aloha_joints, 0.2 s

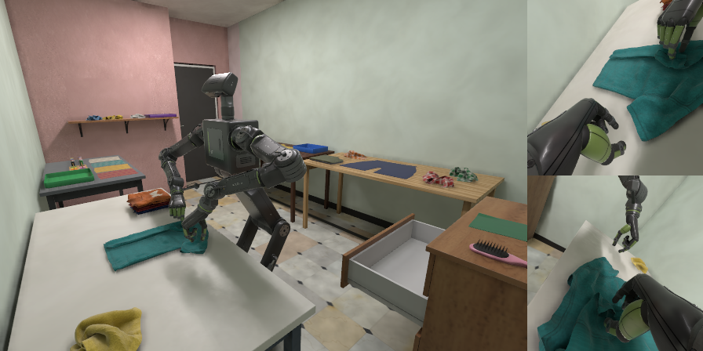R joints 48 49 -98 123 19 -22 29, 293 -15 823, 11 29 -95, 29 91 30, 17, tips 15 25 124, 15 70 125, 7 43 75, -10 40 66, -22 39 59. L joints 41 81 -74 131 47 -40 31, 326 253 865, -9 1 -100, -84 54 8, 13, tips 15 -27 124, 15 -66 126, 6 -44 75, -10 -40 66, -21 -39 60. Torso joints 463. Base. Camera 642 1142 1370, -57 -78 -27, -81 59 -2
[0.713, 1.417, -1.297, 2.291, 0.825, -0.707, 0.535, 0.14, 0.015, -0.027, 0.124, 0.015, -0.066, 0.126, 0.006, -0.044, 0.075, -0.010, -0.040, 0.066, -0.021, -0.039, 0.060, 0.838, 0.853, -1.707, 2.140, 0.334, -0.385, 0.500, 0.18, 0.015, 0.025, 0.124, 0.015, 0.070, 0.125, 0.007, 0.043, 0.075, -0.010, 0.040, 0.066, -0.022, 0.039, 0.059, 0.463, 0.000, 0.000, 0.000]

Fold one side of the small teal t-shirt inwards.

[0.712, 1.418, -1.297, 2.291, 0.825, -0.706, 0.535, 0.13, 0.015, -0.027, 0.124, 0.015, -0.067, 0.126, 0.006, -0.044, 0.075, -0.010, -0.040, 0.065, -0.021, -0.039, 0.059, 0.795, 0.843, -1.686, 2.132, 0.300, -0.395, 0.509, 0.18, 0.015, 0.024, 0.124, 0.014, 0.070, 0.125, 0.006, 0.043, 0.074, -0.010, 0.040, 0.066, -0.021, 0.039, 0.060, 0.463, 0.000, 0.000, 0.000]
